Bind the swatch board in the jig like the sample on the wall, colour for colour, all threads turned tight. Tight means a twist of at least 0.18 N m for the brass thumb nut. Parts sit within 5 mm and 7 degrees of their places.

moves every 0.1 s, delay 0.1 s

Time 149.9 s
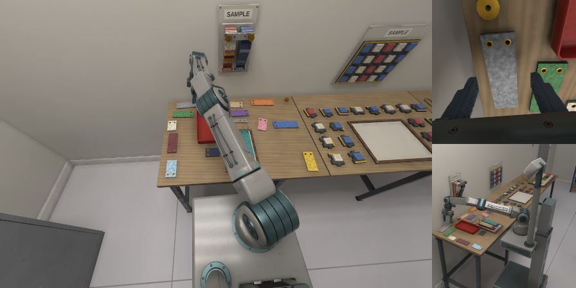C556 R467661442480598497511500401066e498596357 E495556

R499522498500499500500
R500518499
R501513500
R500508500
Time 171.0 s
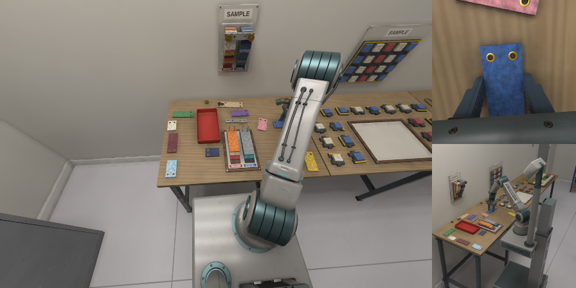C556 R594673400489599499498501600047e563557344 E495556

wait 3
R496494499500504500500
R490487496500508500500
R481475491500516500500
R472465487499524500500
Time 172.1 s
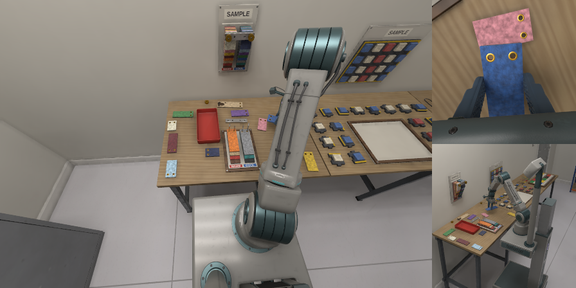C556 R578655393491600503542501591047e547540333 E495556

R455473478497534501500e466476468
R456484478497534501500
R455493479496534501500
R457498480496534501500
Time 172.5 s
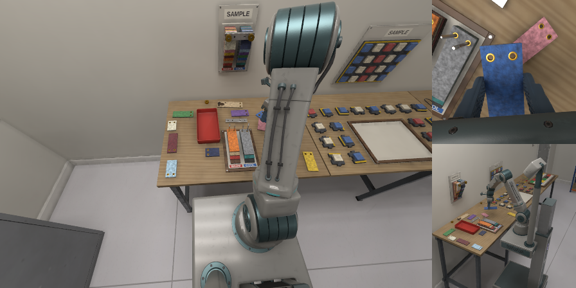C556 R559643384492600504580504560047e533529320 E495556

R462503482496531501500
R468506484496528501500
R477509489497520501500
R486510493498513501500
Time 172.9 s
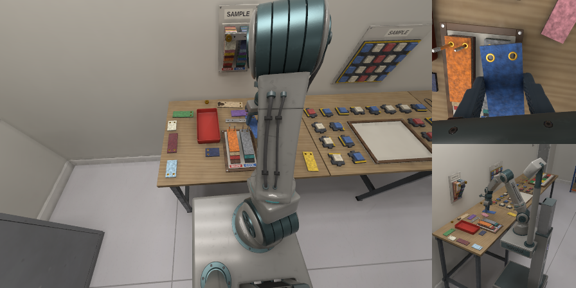C556 R542644376493600502599506515047e523526313 E495556

R493508497
R498507499500502500500
R500505500
R501505500
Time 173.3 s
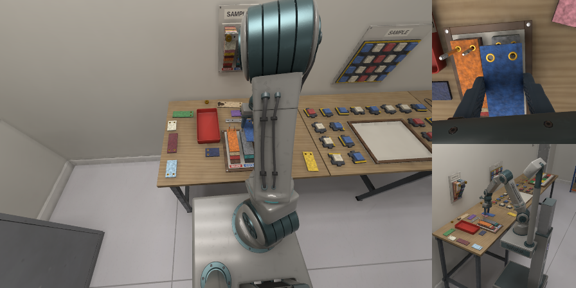C556 R539647375493600502600507507047e522527314 E495556

R500504500
R500504500
hold
hold
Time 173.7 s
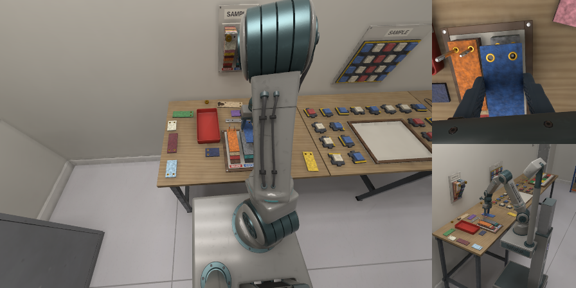C556 R539649375493600502600507507047e522527315 E495556

R500500500
hold
R500501500
R501504501
R501507502
R501510502
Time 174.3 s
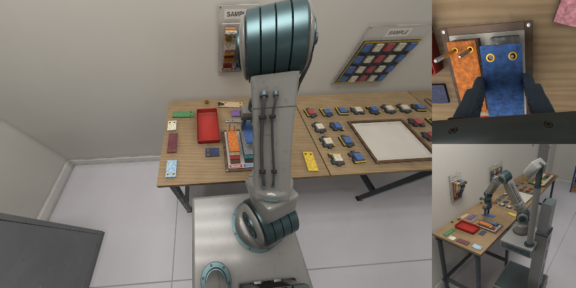C556 R539650375493600502600507507047e522528316 E495556

R501513502
R501517501501500499500
R500521501503500497500
R500524501505500496500
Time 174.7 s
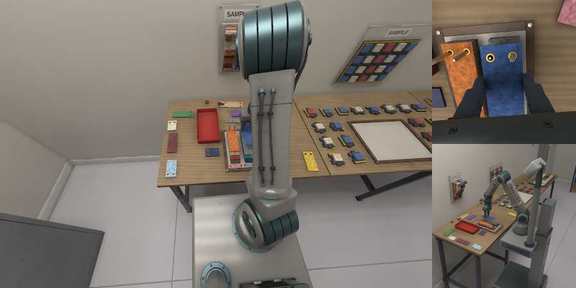C556 R539654375493600502600507507047e522530319 E495556

R500522501506500495500
R500516500504500496500e494506507
R500509500502500498512e495504504
R500504500501500499500
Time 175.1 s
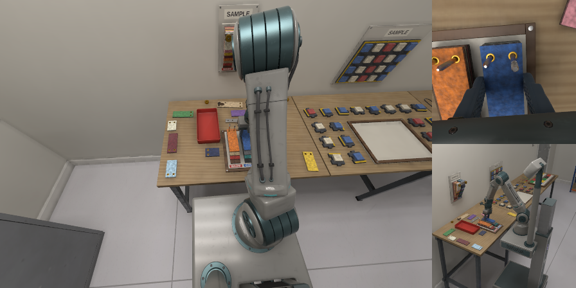C556 R539664374499600509600500507047e520532323 E495556

hold
hold
hold
hold
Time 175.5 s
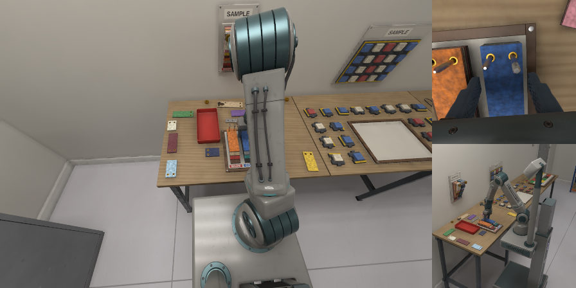C556 R539664375500599510600499507059e519533323 E495556

R500491500
R499483499500499500500
R494480497500494500500
R487483494500487500500
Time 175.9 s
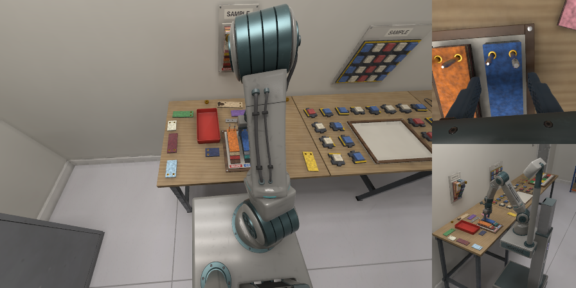C556 R539660374500599510600499509059e519531320 E495556

R475490488500475500500
R463497482500464500500
R456500479500457500500
R452500480499455500500
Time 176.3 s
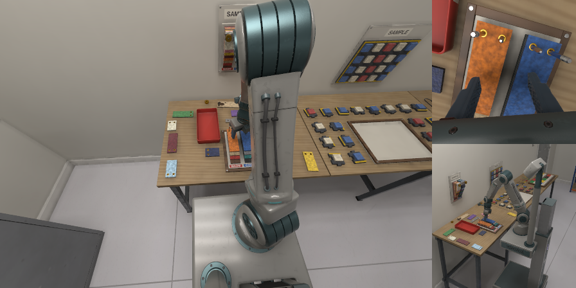C556 R524656368495599509584499555059e520526312 E495556

R451500481499455500500
R450500482500455501500
R451500485500455501500
R451500488500455500500e489502501
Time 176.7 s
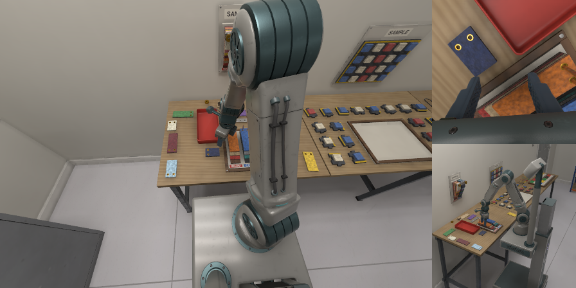C556 R506656361491599504540500592059e519525309 E495556

R451500491500455500500e486505504
R450500494500455500500e486507507
R451500498500455501500e486509511
R451500502499455501500
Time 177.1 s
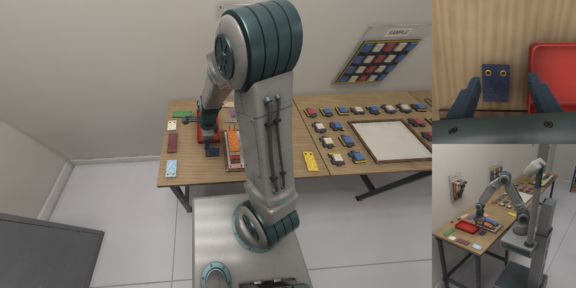C556 R483656358491599497467500594059e512528312 E495556

R451500505500455500500
R451500508500455500500
R451500510500455501500
R452500512500455501500
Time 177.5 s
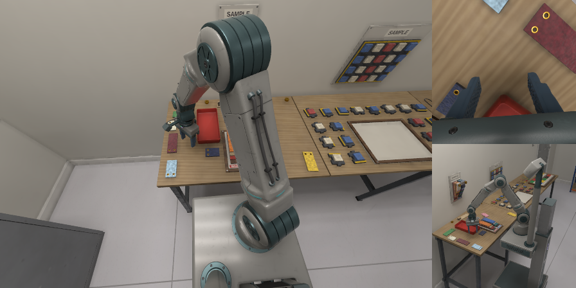C556 R465656360494599491421501561059e507532317 E495556

R454501513500457501500
R458503512501460500500e479523517
R470508510501469500500e481521514
R481511506500480500500e487516511
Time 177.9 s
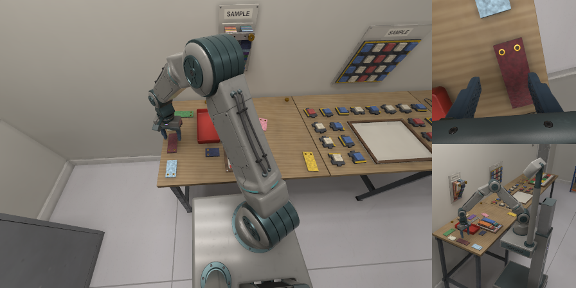C556 R446658366501599489400501501059e497544327 E495556

R492508503500491501500e494509507
R498503501500497501500
hold
hold
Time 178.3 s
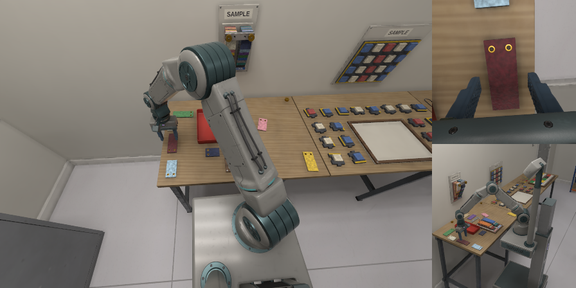C556 R443660367501599489400500492059e496546329 E495556

R501509500
R502518499
R502524499
R501522499
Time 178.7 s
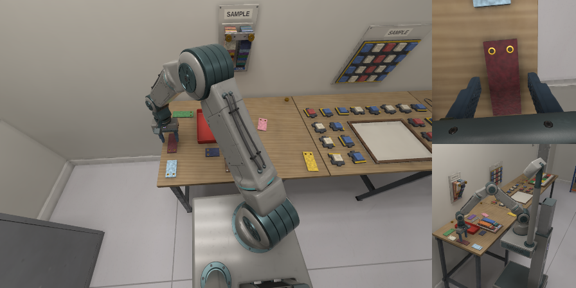C556 R444666366501599489400500492059e495549331 E495556

R501518499
R501513500
R500508500
R500504500500499500500
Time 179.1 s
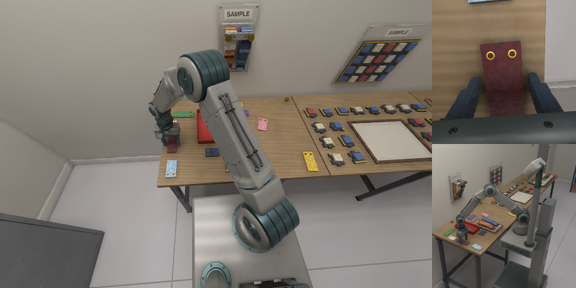C556 R444672366501599489400500492059e493551333 E495556

hold
hold
R500500500500500500460
R500500500500500500460
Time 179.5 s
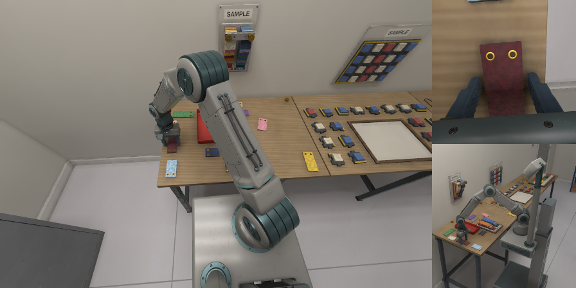C556 R444673366501599489400500491047e493552333 E495556

R500500500500500500460
R500500500500500500490
R500500500500500500490
R500500500500500500490
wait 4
R505491500500507500500
R511480501501515500500
R521464502501526500500
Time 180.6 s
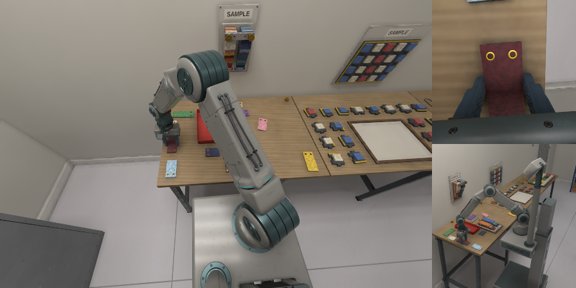C556 R445672366501599489400500495047e494551333 E495556

R529453502500536501500
R535447503500542501500e527461467
R539450503500544500500
R539462503499545500500
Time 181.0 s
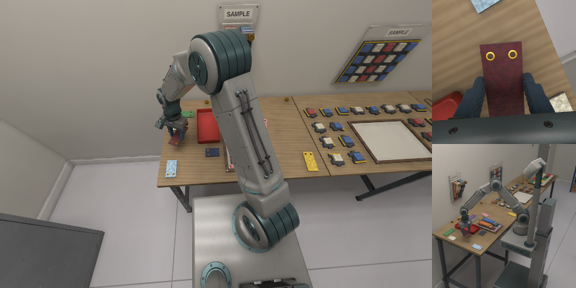C556 R457651367494600492413499548047e506534319 E495556

R540477504499546500500
R540490505499545500500
R539497505499545499500
R540500505498545499500
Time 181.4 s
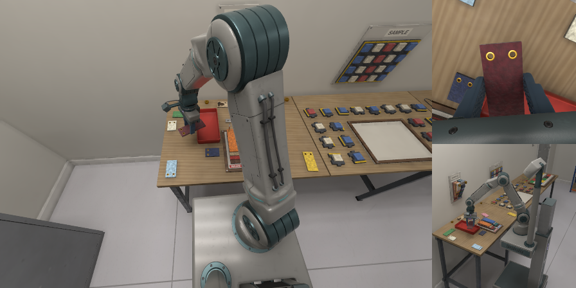C556 R472643369490599496454499589047e512528312 E495556

R540500504498545499500
R541500504498545500500
R541500504498545500500
R541500504497546499500e503497493
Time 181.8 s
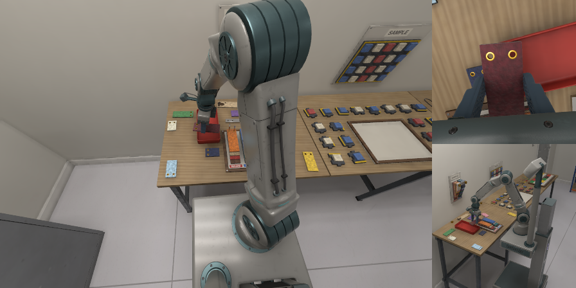C556 R489642371490599500518502598047e516525308 E495556

R540500504497546499500e501498495
R540500503497545500500e502499497
R541500504497545500500e504499500
R538502503496543500500e503501503
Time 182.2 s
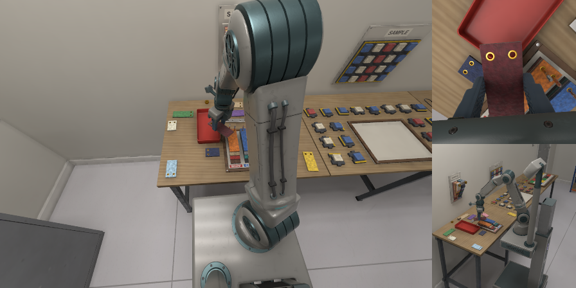C556 R506642372491600503575505566047e518524306 E495556

R534504503496540500500e501502506
R525508502497531500500
R516511501498520500500
R507511501499510500500
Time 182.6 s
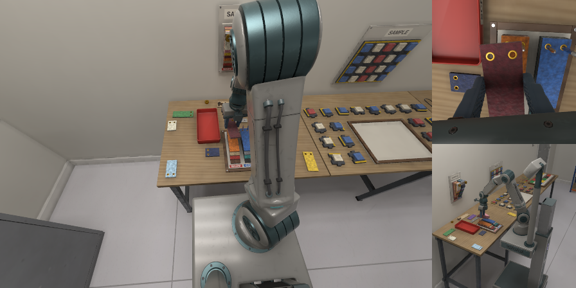C556 R521645373493600502599507512047e518525309 E495556

R502508500
R500505500
R500504500
R500505500
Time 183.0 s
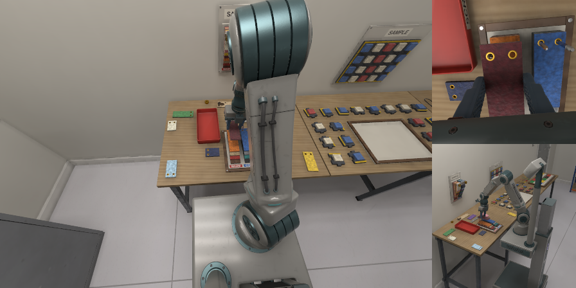C556 R522648373493600502600507507047e518526311 E495556

R500505500
hold
hold
hold
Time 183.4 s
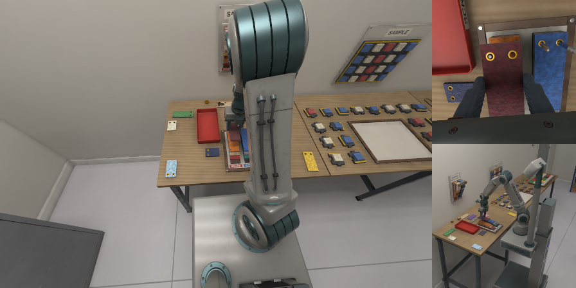C556 R522649373493600502600507507047e517527312 E495556

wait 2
R500503501
R501507502
R501511502
R501513502
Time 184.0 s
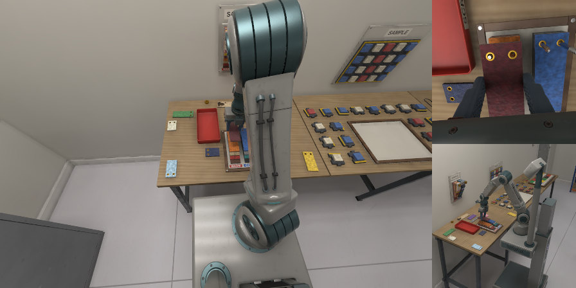C556 R522651373493600502599507507047e517527313 E495556

R500515502502501498500
R500518501504501496500
R500519501505500495500
R500517501505500496500
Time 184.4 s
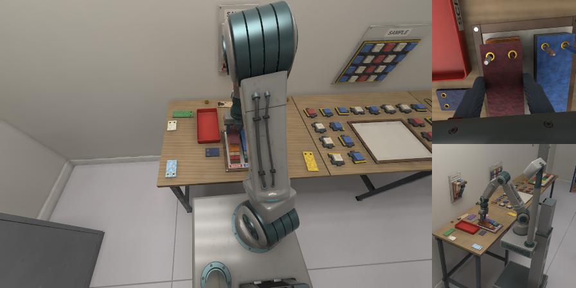C556 R522658373496600505600504507047e515530317 E495556

R500512501504500497500
R500507500503500498512
hold
hold
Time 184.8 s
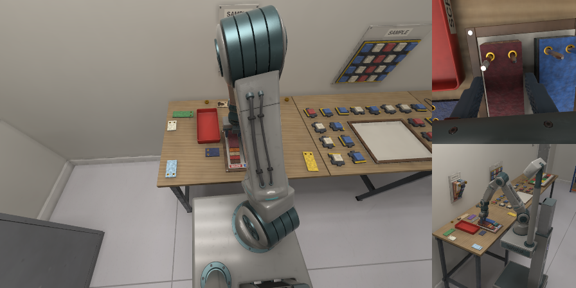C556 R522662373500599510600499507059e513531318 E495556

R500500500
hold
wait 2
R500491500
R499480500500501500500
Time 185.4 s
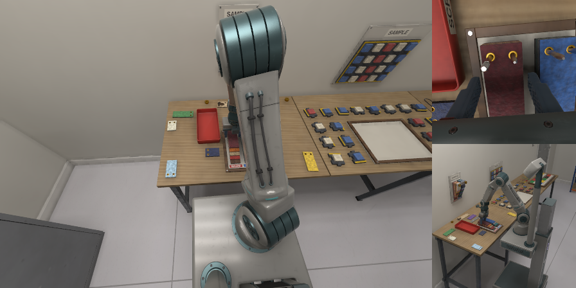C556 R522662373500599510600499507059e513531318 E495556

R494467504500505500500
R487461509500510500500
R474468519500519500500
R462481528499527500500e464512500
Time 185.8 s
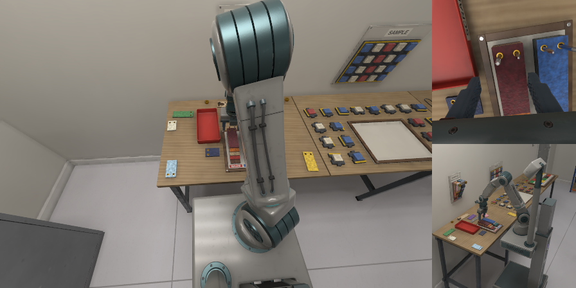C556 R518648376501599511600499497059e512527310 E495556

R454494534499532500500
R450499536500533500500
R450500536500534500500
R449500537500534500500
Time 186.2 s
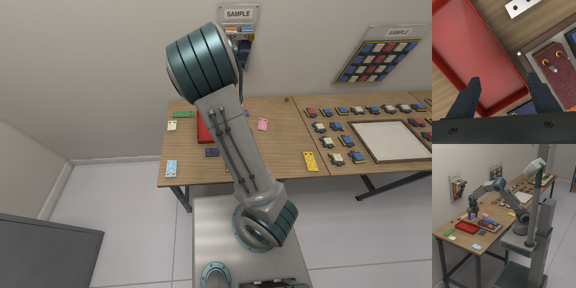C556 R499645390506599509588499453059e496534312 E495556

R449501537501534500500
R450502536501534501500
R450505536501534501500
R451512537500534501500
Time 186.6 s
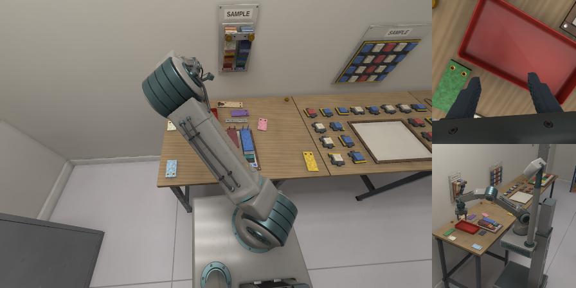C556 R478646405510599505555499416059e479551320 E495556

R452524535500533500500
R457533531501531500500
R469531523501523501500
R481522515501515501500
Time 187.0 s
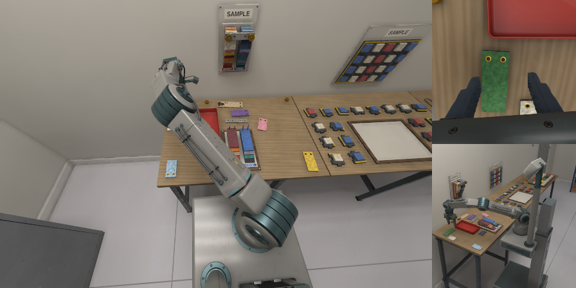C556 R459656419512599501512499401059e472575333 E495556

R492510508501508501500
hold
hold
hold
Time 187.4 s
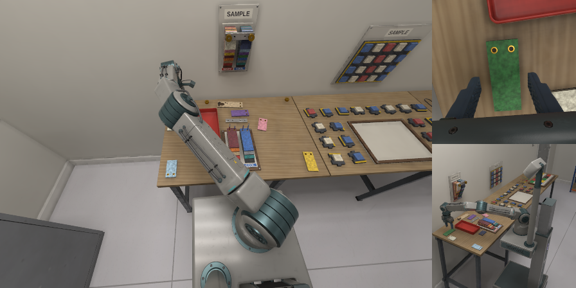C556 R455661422511599500502500400059e473585339 E495556

hold
R500509500
R501518500
R501523500
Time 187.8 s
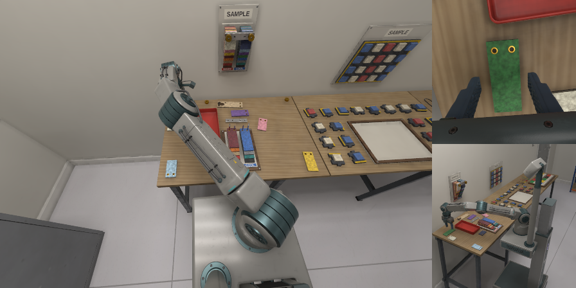C556 R455663422511599500502500400059e473585339 E495556

R500522500
R500518500e497511500
R500513500e497509500
R500508500
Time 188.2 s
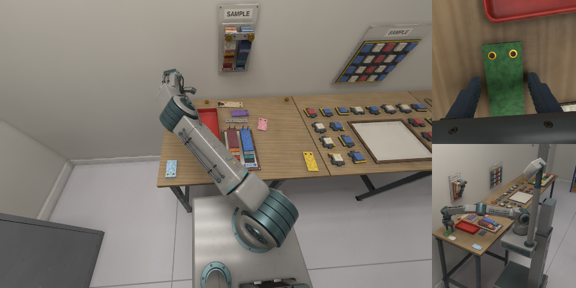C556 R456671422511599500502500400059e472590339 E495556

R500504500
hold
hold
R500499500500500500460
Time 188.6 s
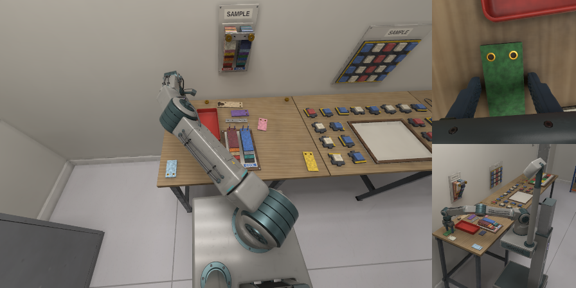C556 R455673422511599500502500400059e472591339 E495556

R501499500500500500460
R501500500500500500490
R500500500500500500490
R500500500500500500490
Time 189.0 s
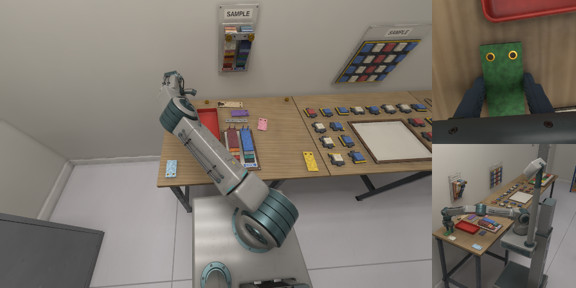C556 R455673422511599500502500400047e472591339 E495556

hold
hold
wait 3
R500492500
R501482500
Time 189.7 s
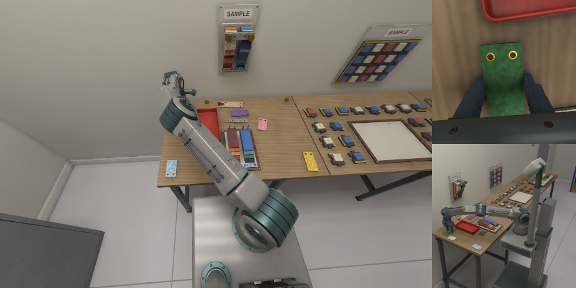C556 R456673421511599500502500400047e472591339 E495556

R505468498500497500500
R511458494500493501500
R522451487500487501500
R533450481500481502500
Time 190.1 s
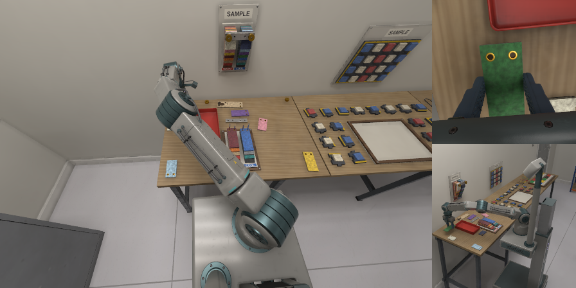C556 R460656419510599502513500401047e473577334 E495556

R542458477499477502500e512443472
R548469474499474502500e517447474
R550484473499473502500
R550494472500474502500
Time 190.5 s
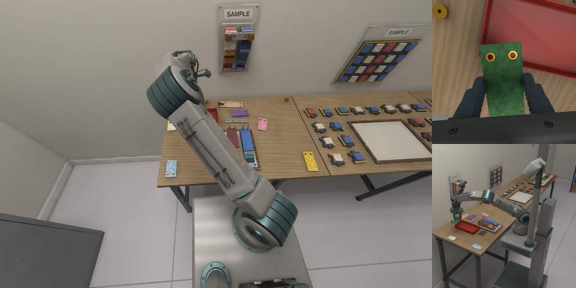C556 R477643410506600504543501410047e477559326 E495556

R550499472500474502500
R550500472500473502500
R551499473500473502500
R550500473499474501500
